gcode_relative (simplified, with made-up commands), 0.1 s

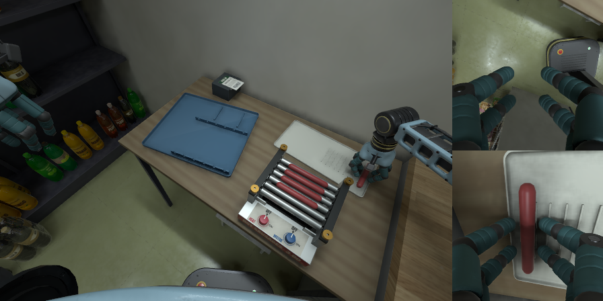R 492 -436 762, -12 -17 -98, 57 80 -21, 24, tips 19 -20 131, 19 20 130, -19 20 131, -19 -21 131. L 330 383 1069, 0 -1 -100, -13 -99 0, 28, tips 19 22 131, 19 -22 131, -19 -22 131, -19 22 131. Base. Camera 125 6 1344, 59 5 -81, 8 -100 0

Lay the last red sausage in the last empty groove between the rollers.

T1 G91 G1 X0.0 Y0.0 Z0.0 A0.0 B0.0 C0.0 S17.1
T2 G91 G1 X0.0 Y0.0 Z0.0 A0.0 B0.0 C0.0 S28.3
